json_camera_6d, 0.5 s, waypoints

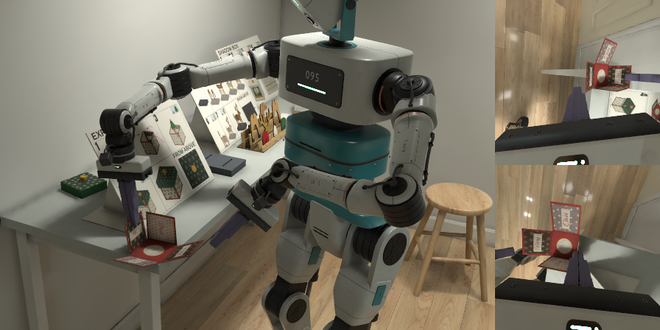R -289 137 1498, 9 93 35, -93 -4 36, 0. L -78 190 1476, -66 66 37, -74 -65 -16, 0. Base. Camera 802, 3 -92 -39
{"right": {"position": [-0.289, 0.137, 1.498], "rotation": [-0.350, 0.361, -0.864, -0.932, -0.042, 0.360], "gripper": 0.000}, "left": {"position": [-0.078, 0.190, 1.476], "rotation": [-0.136, 0.382, -0.914, -0.743, -0.650, -0.161], "gripper": 0.000}, "base": [0.000, 0.000, 0.000]}

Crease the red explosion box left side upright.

{"right": {"position": [-0.292, 0.144, 1.488], "rotation": [-0.134, 0.384, -0.914, -0.987, 0.032, 0.159], "gripper": 0.040}, "left": {"position": [-0.079, 0.190, 1.476], "rotation": [-0.136, 0.382, -0.914, -0.743, -0.650, -0.161], "gripper": 0.000}, "base": [0.000, 0.000, 0.000]}
